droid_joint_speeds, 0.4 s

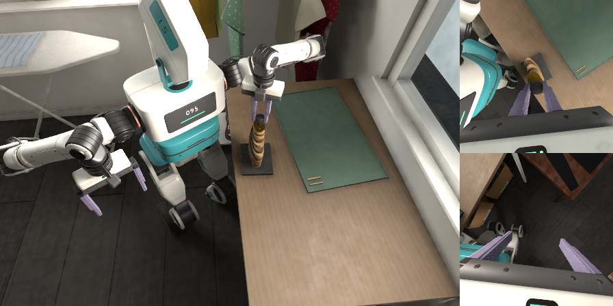R joints 153 66 -112 109 -55 115 -134, 320 -339 1092, 0 0 -100, 0 -100 0, 128. L joints 122 51 -76 121 -50 110 -152, 285 197 1062, 0 0 -100, 80 60 0, 32. Torso joints 264. Base. Camera 847 -304 1866, -50 33 -80, 57 82 -2

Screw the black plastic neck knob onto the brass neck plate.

[0.00, 0.00, 0.00, 0.00, 0.00, 0.00, 0.00, 0.00, 0.00, 0.00, 0.00, 0.00, 0.00, 0.00, 0.01, 0.66, 0.000, 0.000, 0.000, 0.000]
